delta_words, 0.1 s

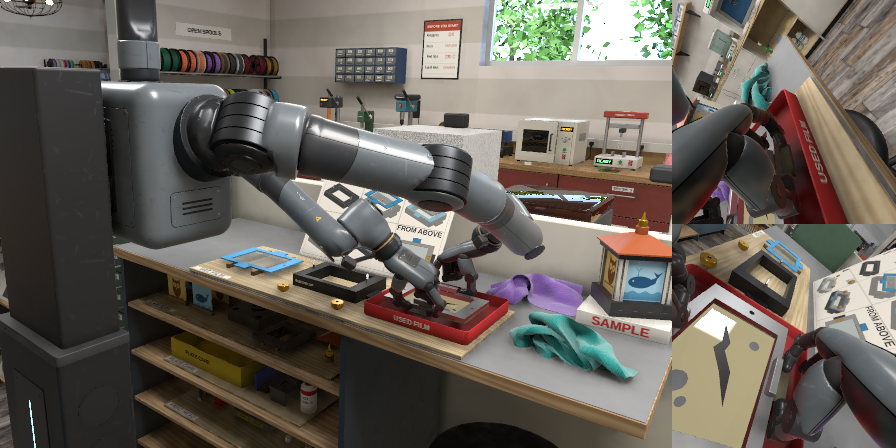R 268 441 1165, -2 100 -1, -68 0 73, 20, tips 17 21 108, 26 70 109, 6 45 64, -14 42 57. L 180 437 1049, 20 94 27, -88 5 48, 20, tips 17 -22 108, 26 -71 109, 6 -45 63, -14 -43 56. Base. Camera 473, 1 24 97, 100 -2 0

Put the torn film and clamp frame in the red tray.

R down 6 tipaway 0 close 15t501512496i499486494m500500501r500500500 L down 6 near 1 tipaway 0 close 15t502488496i499512495m500500500r500500500 B500500500
